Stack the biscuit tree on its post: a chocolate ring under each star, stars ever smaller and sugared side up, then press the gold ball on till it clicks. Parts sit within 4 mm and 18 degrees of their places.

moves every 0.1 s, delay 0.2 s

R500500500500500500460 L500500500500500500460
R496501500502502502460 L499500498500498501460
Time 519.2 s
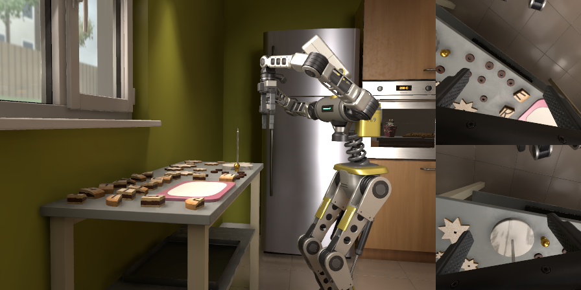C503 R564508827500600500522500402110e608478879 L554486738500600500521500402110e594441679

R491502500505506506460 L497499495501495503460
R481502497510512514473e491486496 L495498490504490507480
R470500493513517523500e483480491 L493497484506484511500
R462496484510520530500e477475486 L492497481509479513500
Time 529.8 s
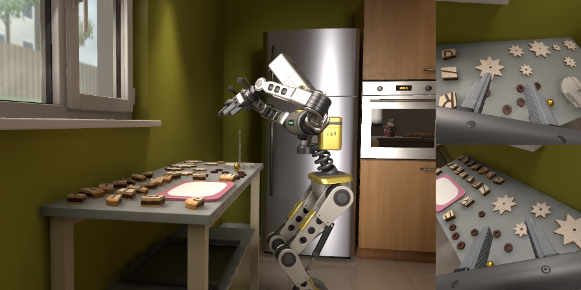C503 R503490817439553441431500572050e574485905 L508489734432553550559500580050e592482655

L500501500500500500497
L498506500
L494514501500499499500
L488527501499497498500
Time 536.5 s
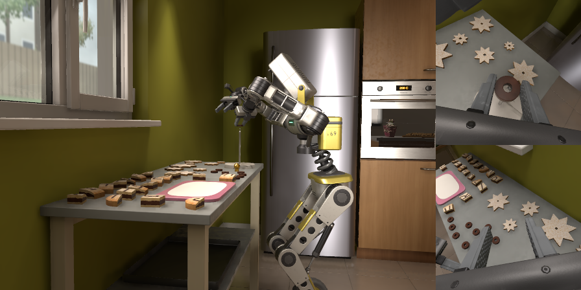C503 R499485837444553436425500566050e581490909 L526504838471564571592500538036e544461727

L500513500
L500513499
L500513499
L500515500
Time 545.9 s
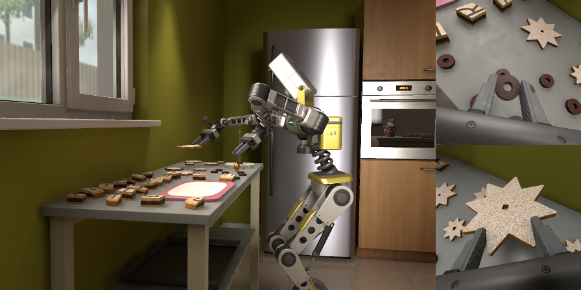C503 R467532844436558450438500579066e567494903 L517537758428564474466500594034e541469710

R516482499500481500500 L500481534501519500500e506489502
R516482499500481500500 L502481533501519500500
R516482499500482500500 L503481533500519500500
R515482500500482500500 L505481534500519500500
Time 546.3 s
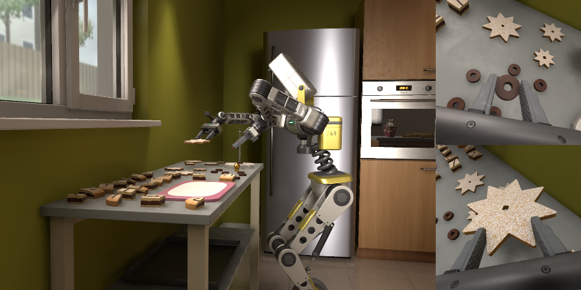C503 R474524844452558434419500559066e568495904 L516529773424564495493500600034e543464711

R515482500500482500500 L506481534500519500500
R515482500500482500500 L508481533501519500500
R516482500500482500500e490492493 L510481532501519500500e504493501
R516482500500482500500 L512481532500519500500
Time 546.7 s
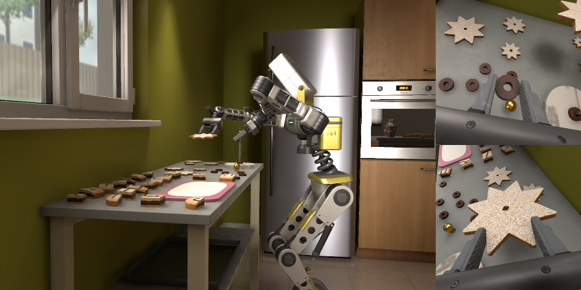C503 R481516844472558423406500534066e566494903 L518521787425564516522500598034e545462712

R516482500500482500500 L513481532500519500500
R515483500500482500500 L514481532500519500500
R514484500500483500500 L515481532500519500500
R511487500500487500500 L516481533501519500500
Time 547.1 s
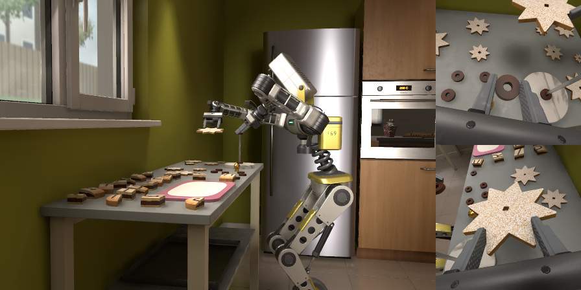C503 R488508844494558419400500508066e561491900 L523513801433564537548500588034e546459713

R507491500500492500500 L516481532501519500500
L516481531500519500500e500498508
L515482529500517500500
L511486523500513500500
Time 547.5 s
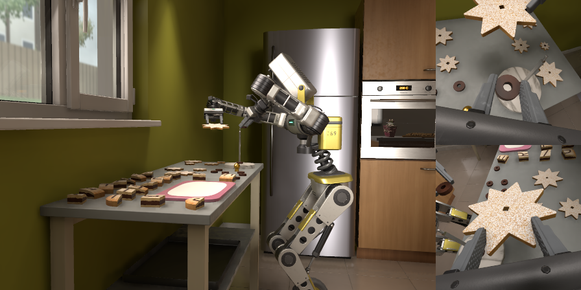C503 R492503844510558419401500488066e556489896 L530504815446564554571500571034e545459715

L507492514501509500500
L503496506501505500500
hold
hold
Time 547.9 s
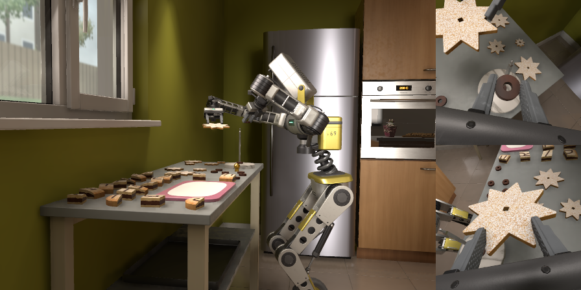C503 R492503844510558419401500488066e556489896 L535498825458564564584500555034e545459719

L500500500
R501500500
R506500501499500499500 L499500502
R513500502498500499500 L497500505
R525499504496499499500 L493500510
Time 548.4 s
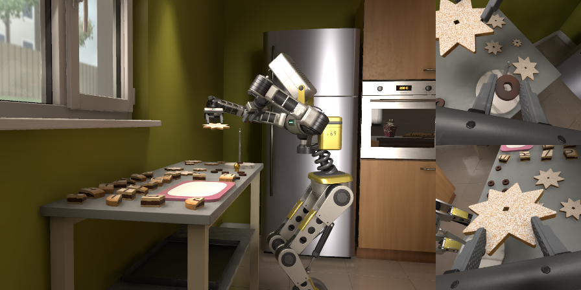C503 R493503844510558419401500488066e557489896 L535498826459564565585500553034e545460719

R536499505494499499500 L490500515
R542499507493499499500 L488501519
R544499507493499499500 L487501522
R543499507493499499500 L487500520
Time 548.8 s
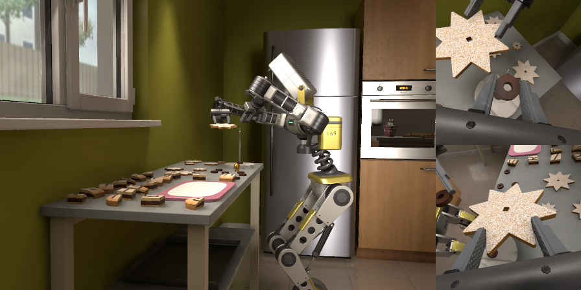C503 R505503846511552416401500487066e565492902 L532498831459564565584500553034e544460723

R540500506494499499500 L489500517
R530502504495499499500 L492501511
R518504503 L495505507
R508508502 L498510503
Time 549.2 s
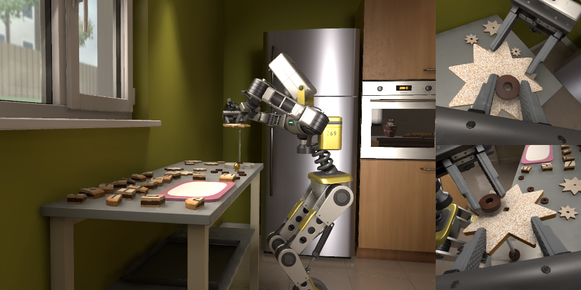C503 R523503848513544411401500486066e582496909 L527498839459564565585500553034e543462731

R503511501499500500500 L500515501e499502501
R500512500 L500516499
R500512500 L500515500
R500513500 L500515499
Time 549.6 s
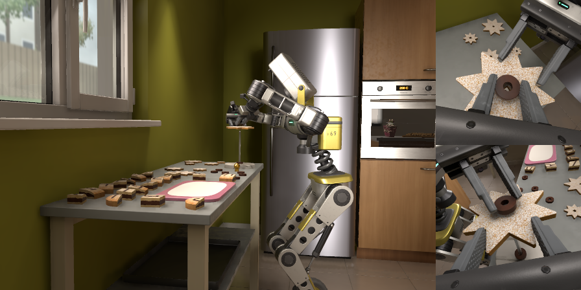C503 R526506849513542410401500486066e588498911 L526503840459564565585500553034e542464733

R500514500 L500515500
R500520500 L500520500
R500527500 L500527500
R500532500 L500533500
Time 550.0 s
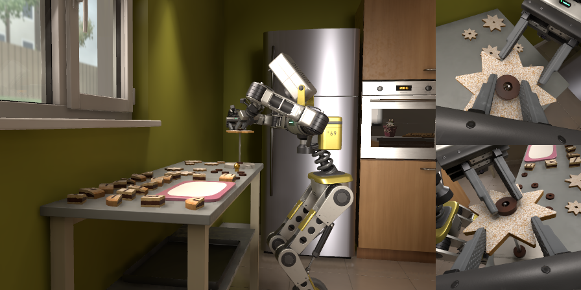C503 R526512849513542410401500486066e589498911 L526510840459564565584500554034e541466733

R500534500 L500534500e494516505
R500535500 L500535500e495516506
R500535500 L500535500e494519505
R500536500 L500535499e494521505
